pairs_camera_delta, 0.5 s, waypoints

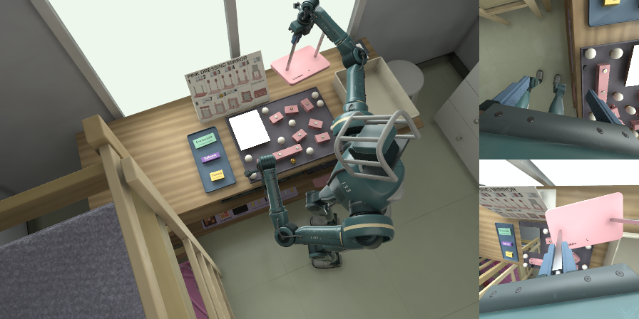R 264 -564 1753, -17 44 88, 80 -45 39, 12. L 124 96 1681, 6 41 91, 2 -91 41, 110. Base. Camera 1800, -6 -41 -91

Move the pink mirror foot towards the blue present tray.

R: position x=-79 y=+176 z=-35 rotation rx=-0.5 ry=-5.5 rz=-17.0 grip=-12 | L: position x=+0 y=+2 z=-2 rotation rx=+0.2 ry=-0.1 rz=+0.0 | base forward=+0 left=+0 turn_left=+0.0
